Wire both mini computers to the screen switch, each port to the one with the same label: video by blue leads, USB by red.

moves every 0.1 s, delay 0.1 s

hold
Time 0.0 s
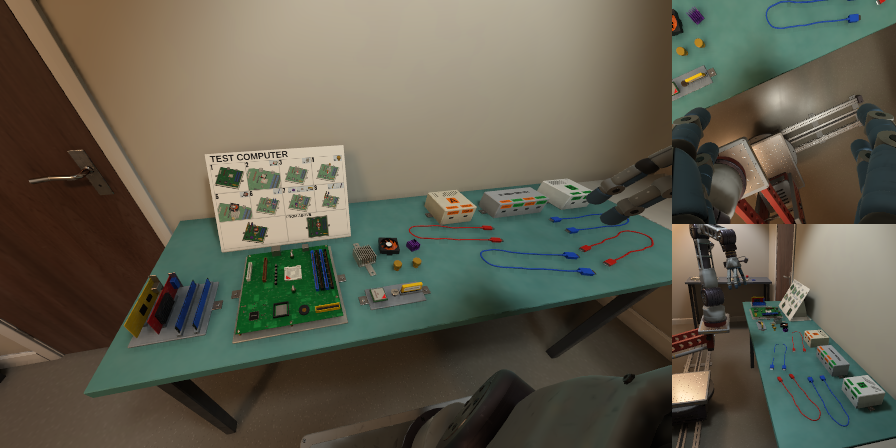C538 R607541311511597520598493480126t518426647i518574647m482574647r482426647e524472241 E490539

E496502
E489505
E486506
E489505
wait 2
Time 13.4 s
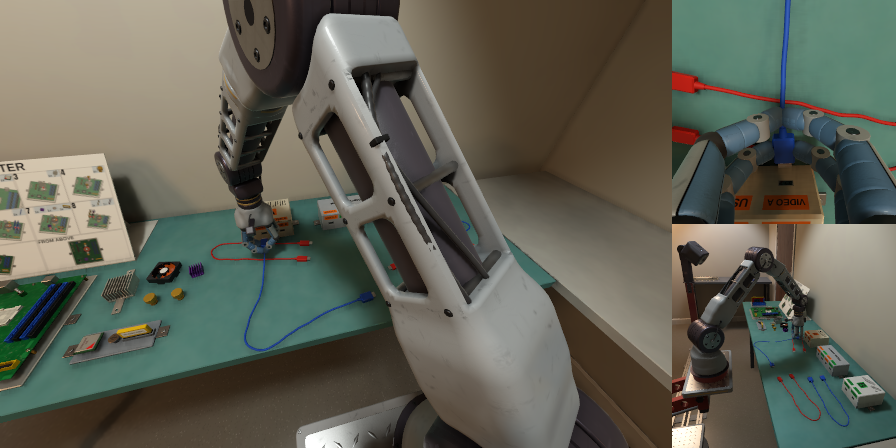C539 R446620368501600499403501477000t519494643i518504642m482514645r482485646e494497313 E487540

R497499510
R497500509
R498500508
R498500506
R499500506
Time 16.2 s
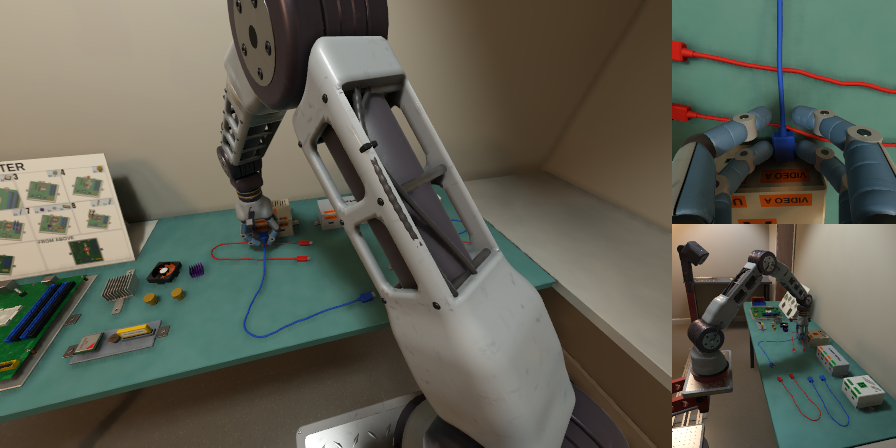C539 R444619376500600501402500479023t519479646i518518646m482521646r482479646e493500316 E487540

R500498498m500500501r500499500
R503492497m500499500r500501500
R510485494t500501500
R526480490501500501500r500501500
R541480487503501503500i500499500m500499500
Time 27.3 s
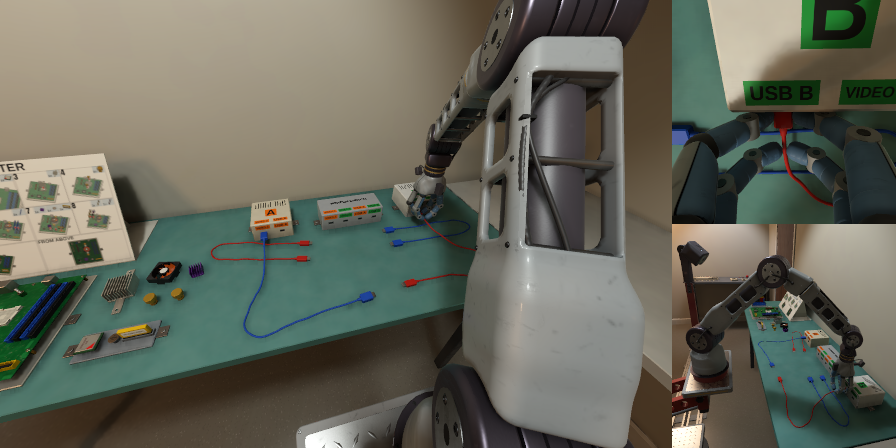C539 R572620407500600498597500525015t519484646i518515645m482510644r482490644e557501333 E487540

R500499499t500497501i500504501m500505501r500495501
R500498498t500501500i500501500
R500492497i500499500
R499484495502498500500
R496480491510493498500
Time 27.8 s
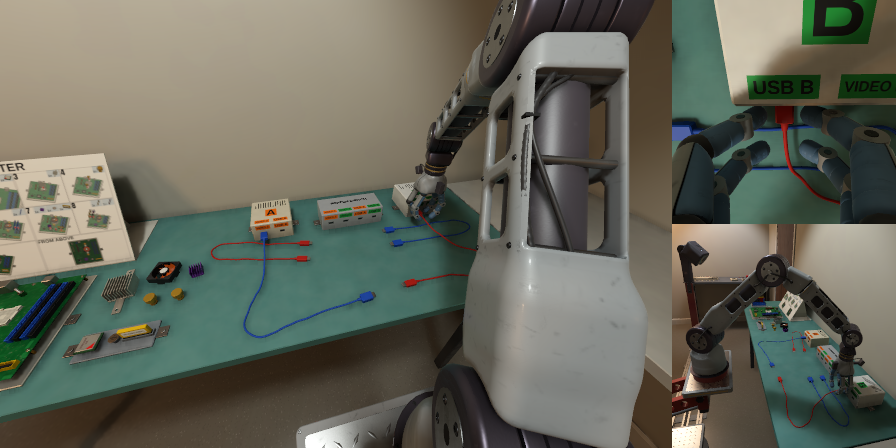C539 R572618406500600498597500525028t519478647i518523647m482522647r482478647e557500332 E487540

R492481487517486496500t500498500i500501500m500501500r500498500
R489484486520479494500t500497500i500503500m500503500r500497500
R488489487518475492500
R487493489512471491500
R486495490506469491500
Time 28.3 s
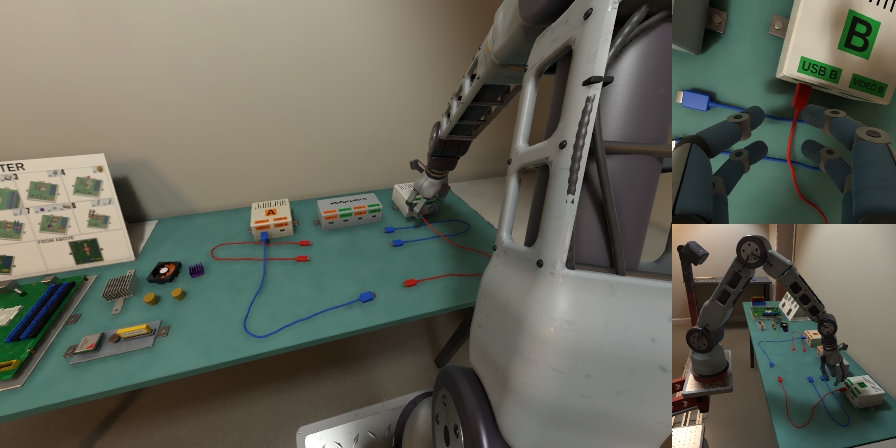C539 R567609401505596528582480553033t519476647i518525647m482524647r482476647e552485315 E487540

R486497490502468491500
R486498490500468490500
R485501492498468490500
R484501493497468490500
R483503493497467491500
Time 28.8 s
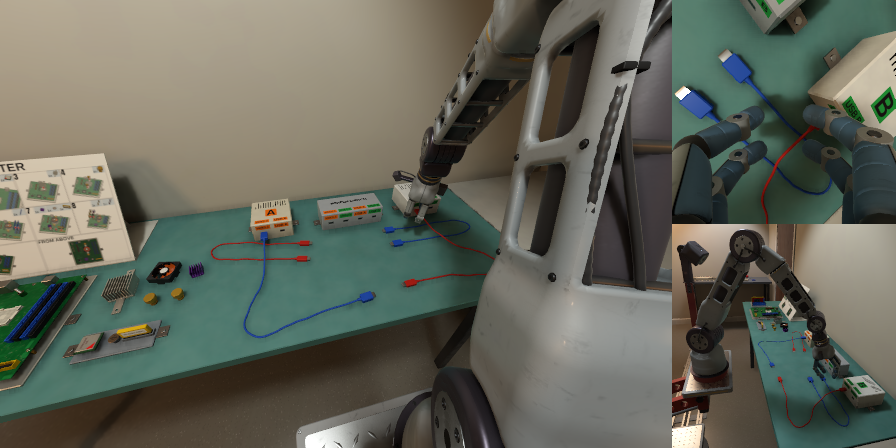C539 R559608396504594533534468588033t519475647i518525647m482525647r482475647e549481309 E487540

R483504493498468491500
R482507494498470492500
R482509495498474493500
R486511497499482496500
R492510500500491498500
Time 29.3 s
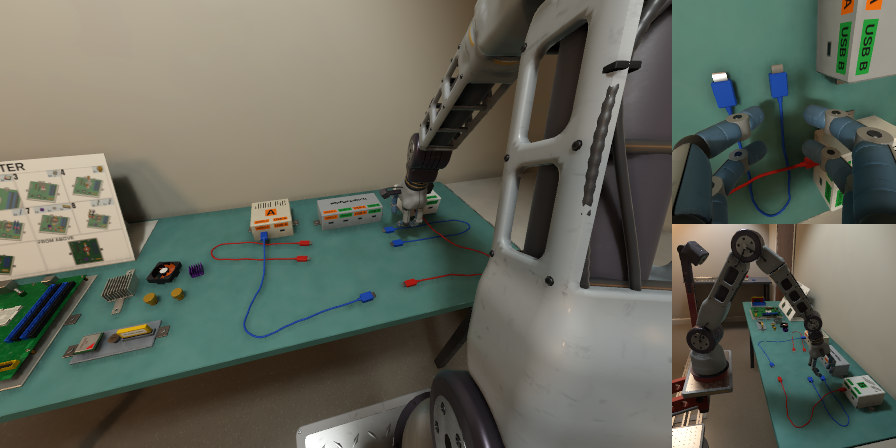C539 R550611393502595531479470593033t519475647i518525647m482525647r482475647e545481309 E487540

R497506501
hold
hold
hold
R500505503497500500500
R499510506493500501500
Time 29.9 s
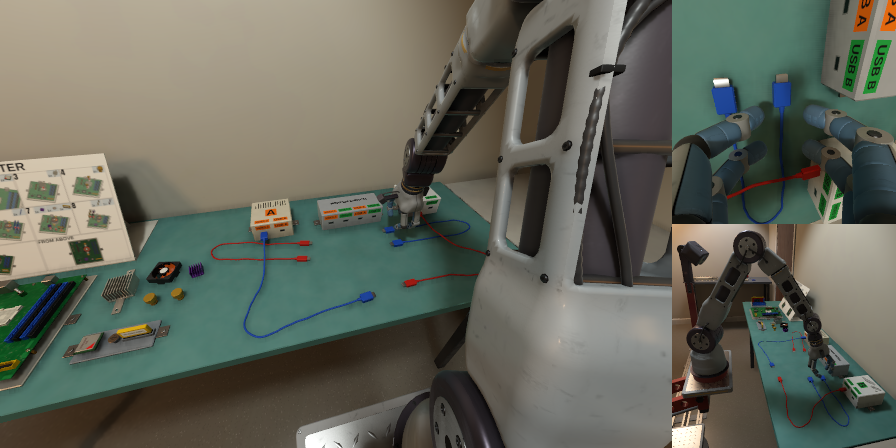C539 R549613393501595531475470592033t519475647i518525647m482525647r482475647e545482310 E487540

R499514508488501502500
R500515507484501502500
R501518506486500502500
R500518503491500501500
R500514501495500501500
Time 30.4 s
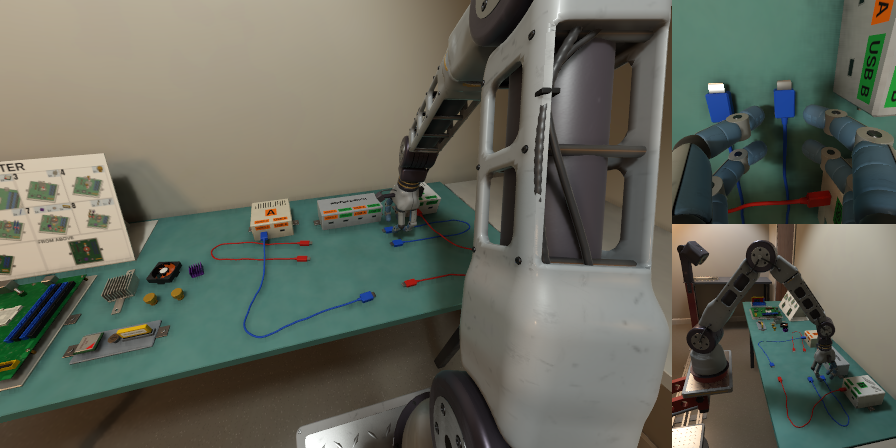C539 R548621395499599511476489596033t519475647i518525647m482525647r482475647e546490322 E487540

R500509501
R501504500498500500500
R500502499497500499500t500502500i500498500m500498500r500502500
R500503498496500498500t500505500i500495500m500494500r500506500
R500503498496500499500t500509500i500491500m500491500r500509500
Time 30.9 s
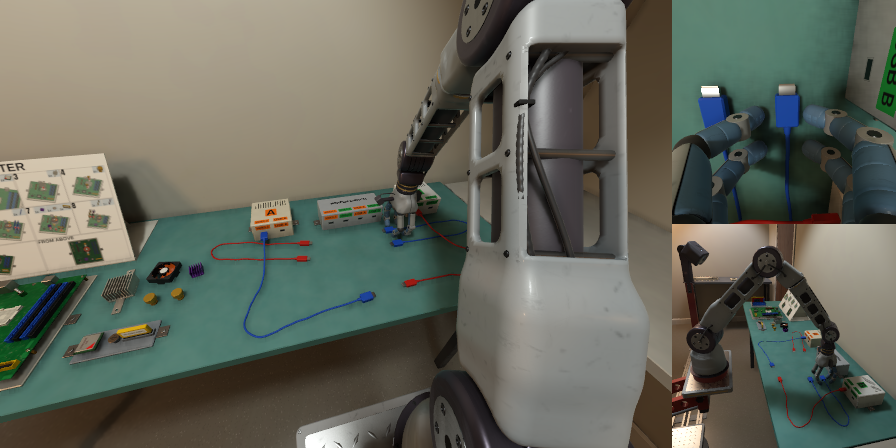C539 R549625395499600504476496597033t519476647i518525647m482525647r482476647e546494327 E487540

R500503499497500499500t500510500i500489500m500489500r500511500
R500502500t500507498i500489497m500488497r500511497
R500499499t500521490i500470485m500469485r500529485
R500494499500500500500t500532480i500455469m500458470r500541470
R500486499505500500500t500533480i500455469m500464473r500536474
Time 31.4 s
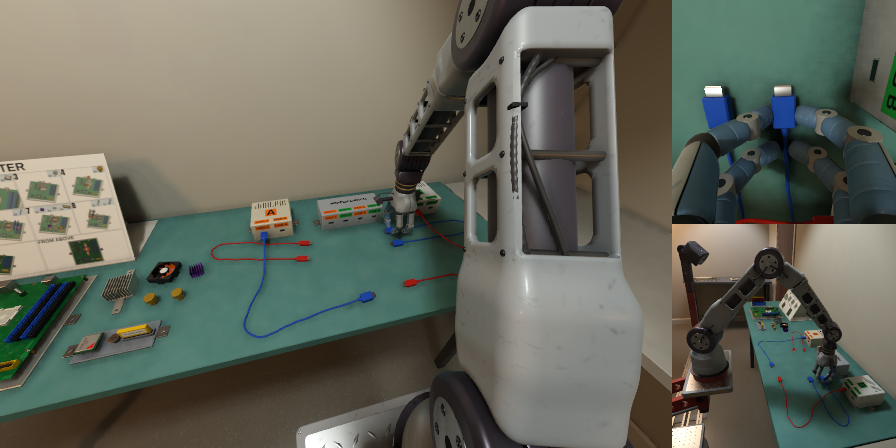C539 R549625395500600500476500597017t519484647i518517646m482512645r482488645e545495328 E487540

R500481499510500500500t500532481i500456471m500467476r500533477
R500482499510500500500r500532477
R500486499507500500500t500531482
R500492499t500530482i500457472m500467476r500531477
Rt499530483i500457473m500468477r500531478
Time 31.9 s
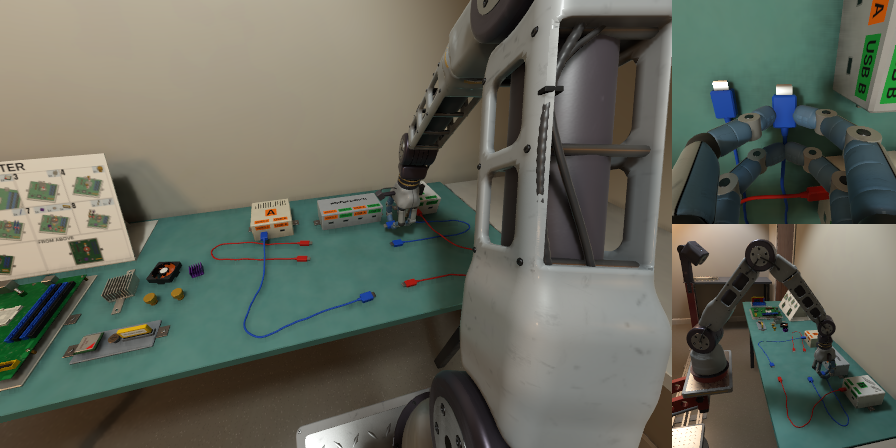C539 R549617395500599512476488596014t519486645i518516645m482506643r482495642e545488319 E487540

Ri500458473r500530478
Rm500468478r500530479
R501499500501501500500t500532481i500455469m500465474r500533475
R507497499503504500500t500534478i500452465m500463470r500536471
R514494497506508500500t500535478m500462470
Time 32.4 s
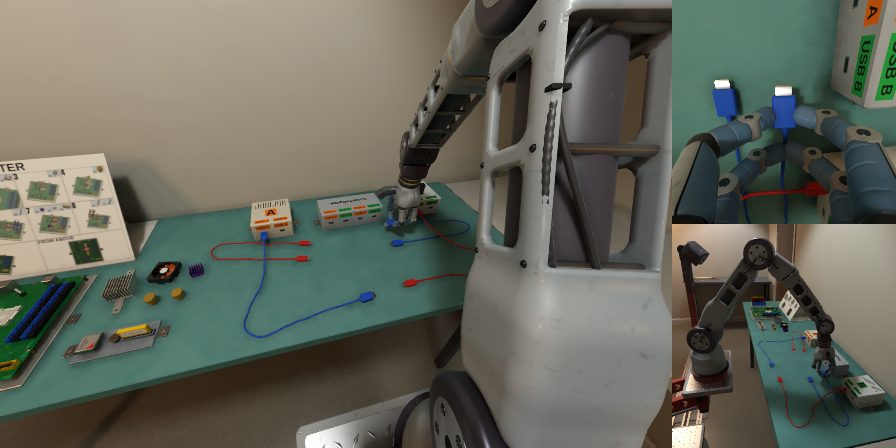C539 R549616395500599513476487596014t518486645i518516645m482506643r482495642e545487318 E487540

R520493496511516501500m500462469
R525493496515524503500
R526494497514529505500
R526495498510531506500r500537470
R525497500506532508500
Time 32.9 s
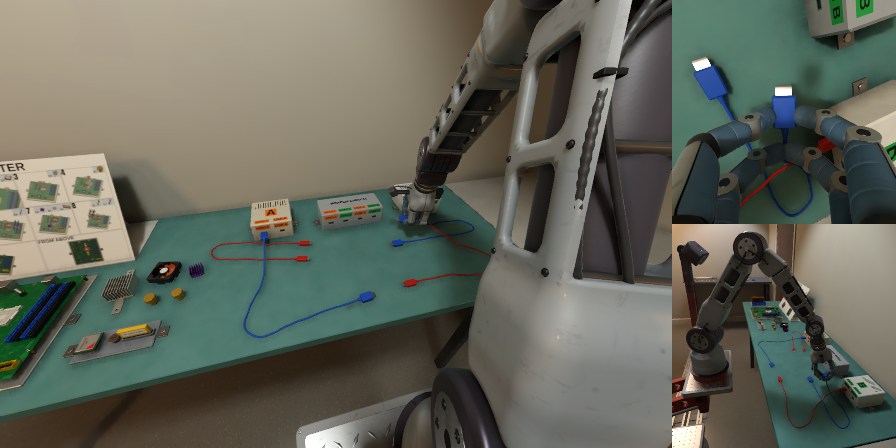C539 R558613394503595530504470595013t518486645i518516645m482506643r482495642e549483311 E487540

R525498501504533509500
R525499502504533510500
R525499502503533510500
R525501503501533510500
R525503505498532511500
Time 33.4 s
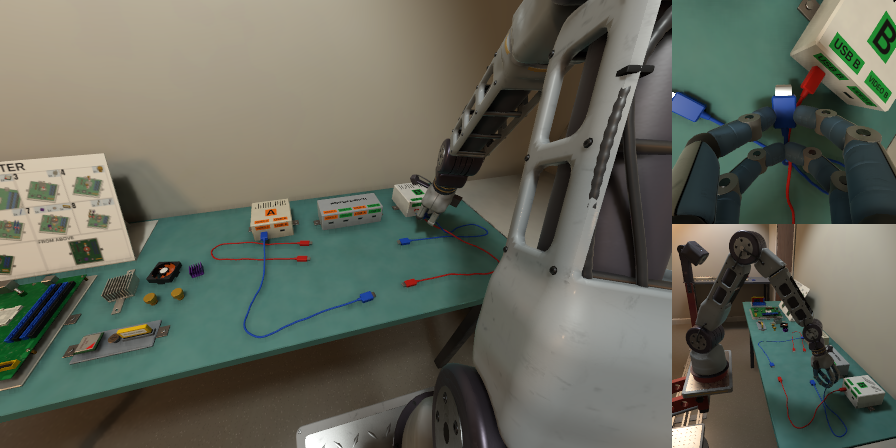C539 R573612394508593536566468568013t518486645i518516645m482506643r482495642e554483310 E487540

R525505508492530511500
R524506511485526512500
R519510517483519510500
R514513520484513508500
R506512519490506504500
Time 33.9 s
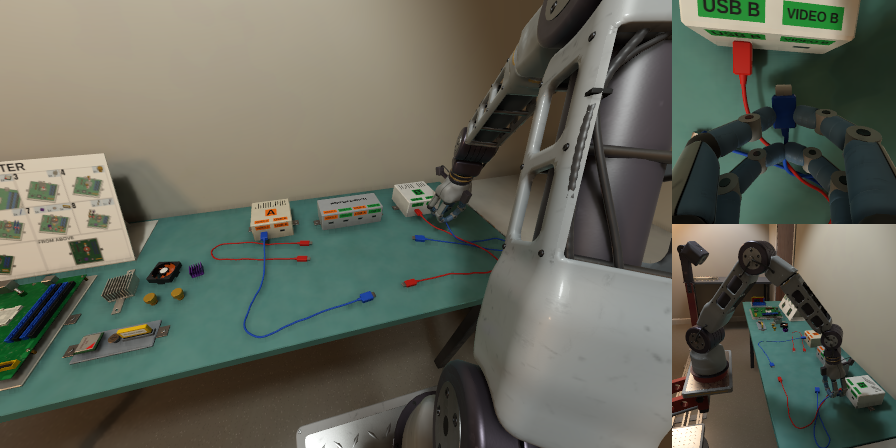C539 R585614398504598518594490531013t518486645i518516645m482506643r482495642e562491321 E487540

R501508514
R498503508500500500500
hold
hold
hold
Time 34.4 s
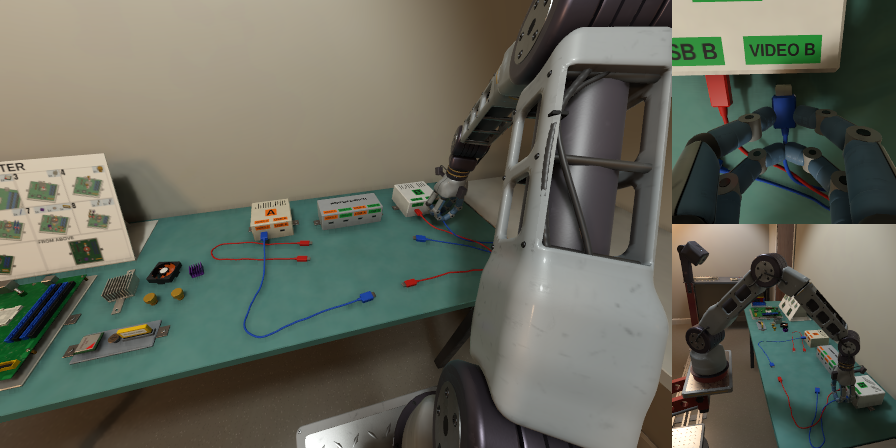C539 R587619405500600506597499524013t518486645i518516645m482506643r482495642e564499329 E487540

hold
R499501503499501501500
R498501507499502502500
R498501508
R498499507
R498500506
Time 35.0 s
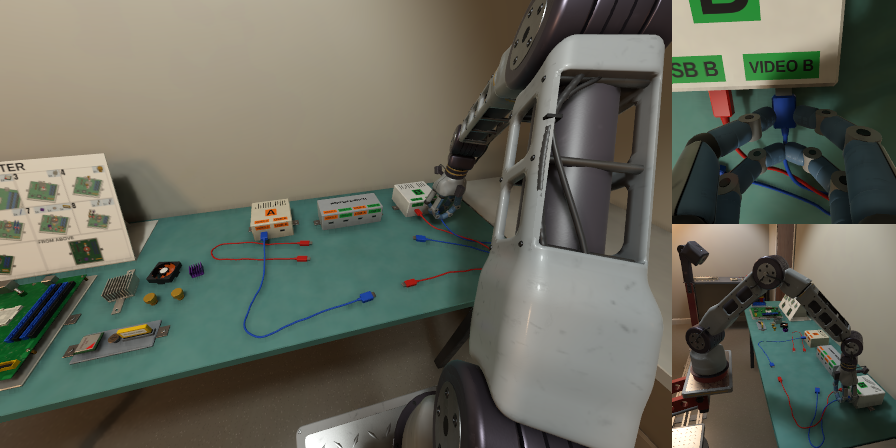C539 R586619408498600505597501523013t518486645i518516645m482506643r482495642e564500331 E487540

R498500507
hold
R499501504
hold
hold
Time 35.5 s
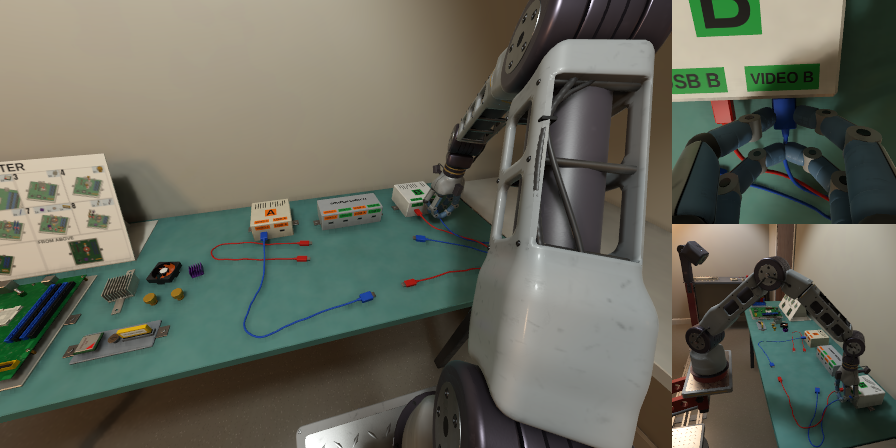C539 R585619409498600504597501523013t518486645i518516645m482506643r482495642e564501332 E487540

R499500506
R498500509
R497500510
R497500511
hold
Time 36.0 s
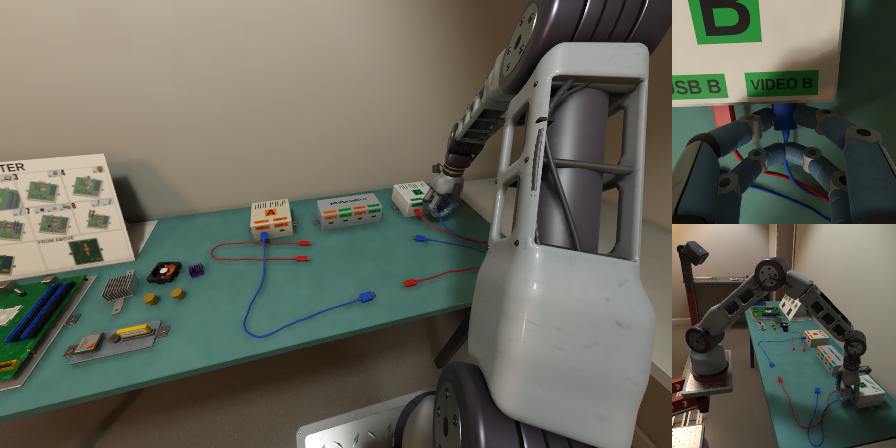C539 R585619410498600504597501523013t517486645i518516645m482506643r482495642e564502333 E487540

hold
hold
R500500502
R500500498
R500500498
hold
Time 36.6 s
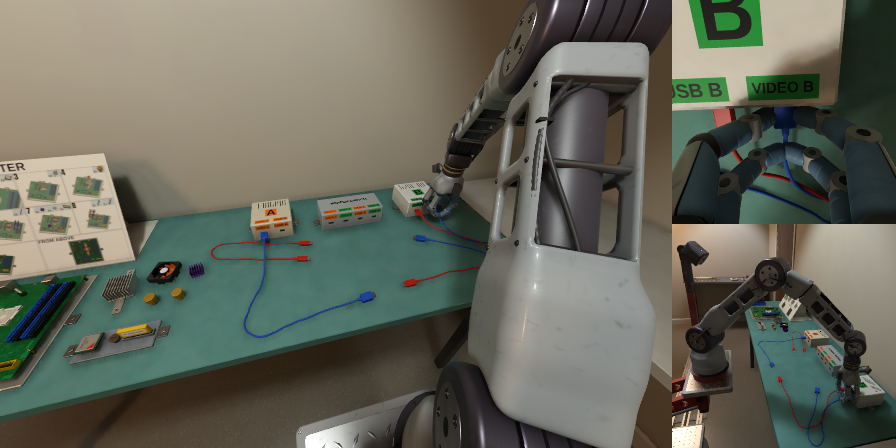C539 R585619410498600505597500522013t518486645i518516645m482506643r482495642e564502332 E487540

R500500499
hold
Rr500536471
R500500500t500525486i500462477m500472481r500526482
R499500502t500506497i500485494m500496497r500502498
Rt500492501i500505501m500515503r500484504
R500500501t500490501i500508501m500519503r500480504
Rt500490501i500509501m500520504
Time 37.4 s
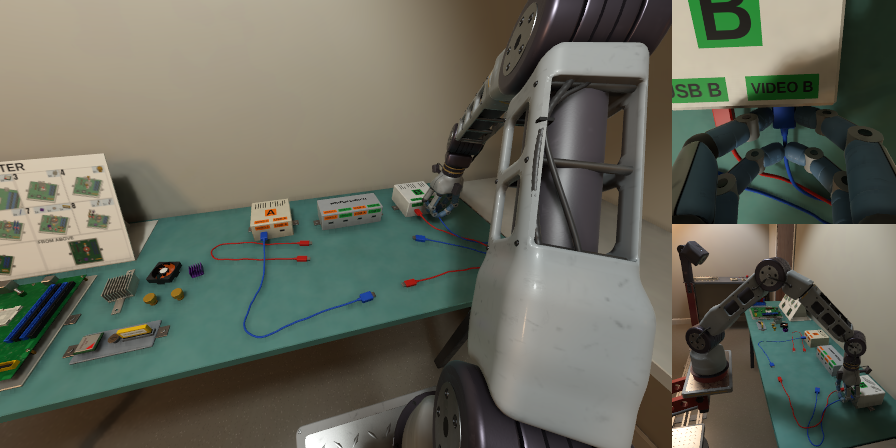C539 R585619410498600505597501523017t518484646i518517646m482507643r482493643e564502332 E487540

R500500499t500495501m500510502r500491502
Rt500499500i500502500m500502500
R500498499t500501500i500499500m500499500
R499492496
R495485490
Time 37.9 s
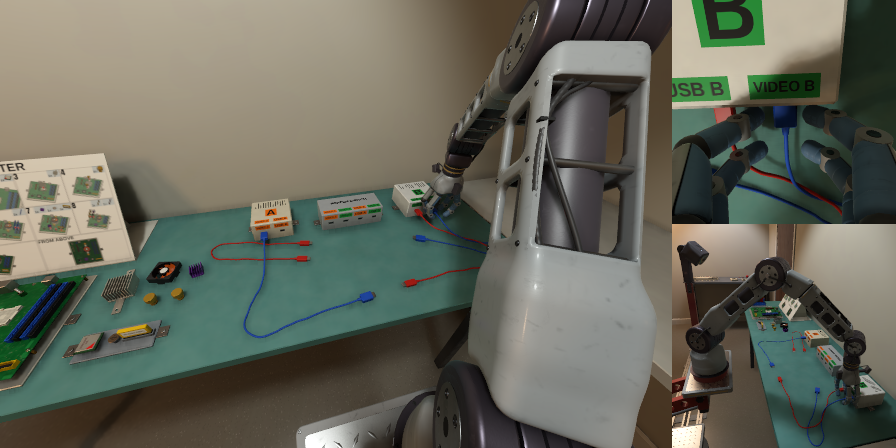C539 R585619410498600505597501523032t518476647i518524647m482524646r482476647e564502332 E487540

R485480477501500499500
R475479465503499499500t500499500i500501500m500501500r500499500
R469483458508494497500
R466490457512487495500
R465493459513481494500i500501500
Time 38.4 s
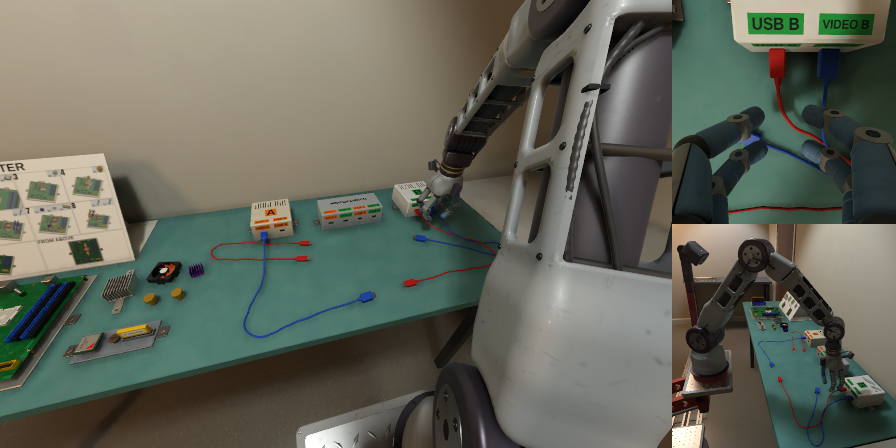C539 R574609394501599514596495528032t518475647i518524647m482524647r482475647e557488318 E487540

R467495461511477493500
R468497463508475493500
R468498464504473493500
R469499466500471493500
R470499467497471494500
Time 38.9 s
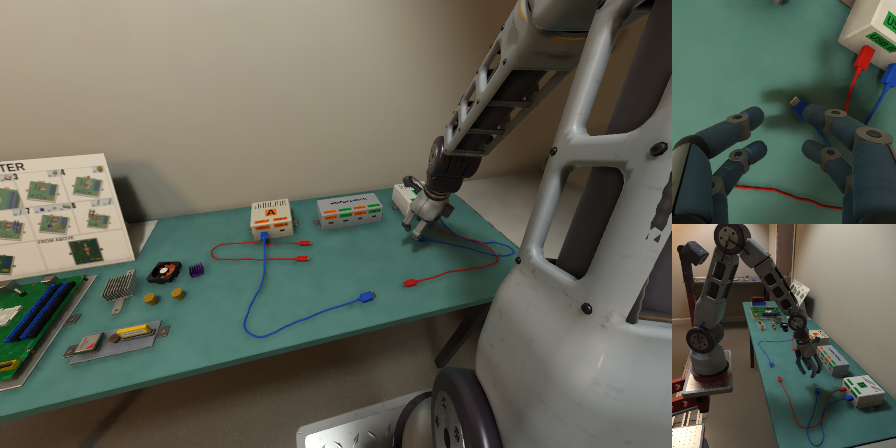C539 R558607376504595530576478561033t518475647i518525647m482525647r482475647e547475296 E487540

R470500468495471494500
R470501468494470495500
R470501469492470496500
R470501470490471496500
R469502470488472496500
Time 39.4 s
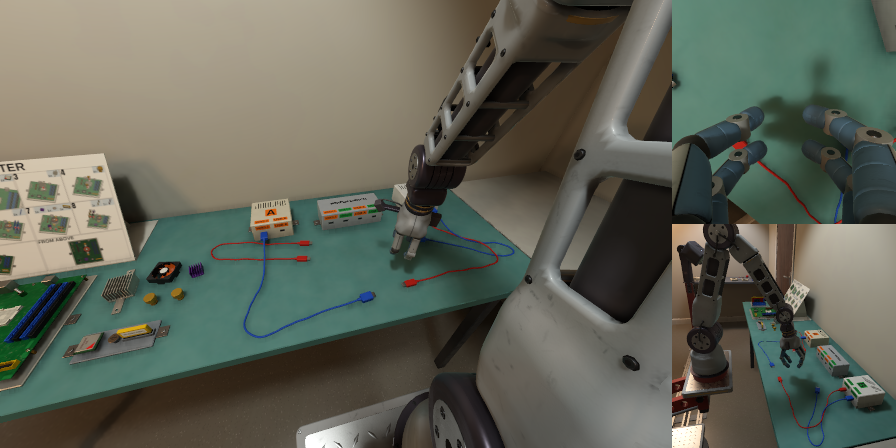C539 R541607357499598521525480595033t518475647i518525647m482525647r482475647e542472285 E487540

R469502469488473497500
R467503468488474498500
R465504467490475499500
R465507467494479499500
R468508468497485500500
